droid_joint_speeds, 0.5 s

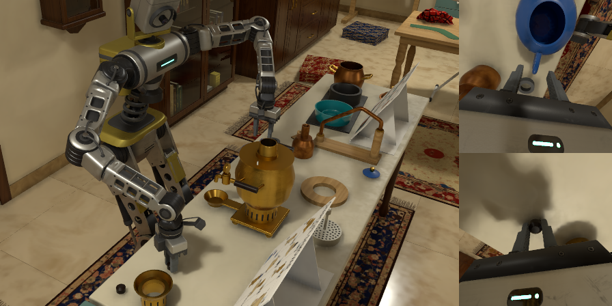R joints 57 65 -79 75 -98 69 -50, 441 -454 19, 0 0 -100, 87 -49 0, 24. L joints 100 58 -124 115 -96 65 -31, 378 258 94, -1 1 -100, -100 -2 1, 48. Torso joints 406. Base. Camera 1059 -1326 1056, -39 76 -52, 87 49 5

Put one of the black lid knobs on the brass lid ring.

[0.40, 0.01, -0.01, 0.39, 0.02, 0.44, -0.30, 1.00, 0.00, 0.00, 0.00, 0.00, 0.00, 0.00, 0.00, 0.56, -0.001, 0.000, 0.000, 0.000]
